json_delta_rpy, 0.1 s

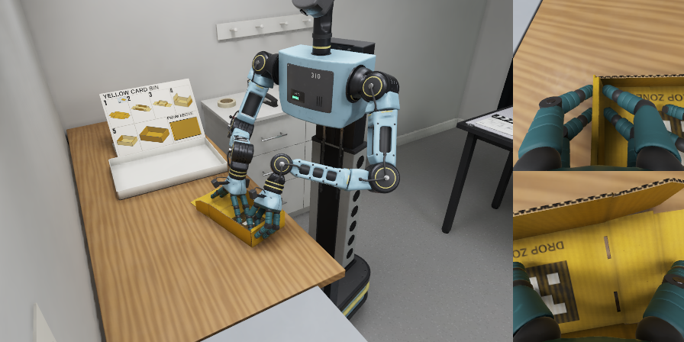R 464 -62 2, 30 -6 -95, -21 -98 0, 112, tips 19 -95 113, 19 95 113, -19 95 112, -19 -95 113. L 506 125 35, 58 9 -81, -2 -99 -13, 8, tips 19 12 130, 19 -12 129, -19 -10 129, -19 14 131. Base. Camera 1099 746 753, -60 -62 -50, -70 71 -4

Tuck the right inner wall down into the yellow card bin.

{"left": {"position": {"x": 0.8, "y": -0.1, "z": 0.7}, "rotation": {"roll": -0.6, "pitch": -3.5, "yaw": -0.3}, "grip": 0.04, "index": {"index_x": 0.0, "index_y": -2.0, "index_z": 0.9}, "middle": {"middle_x": 0.0, "middle_y": -1.2, "middle_z": 0.2}}}
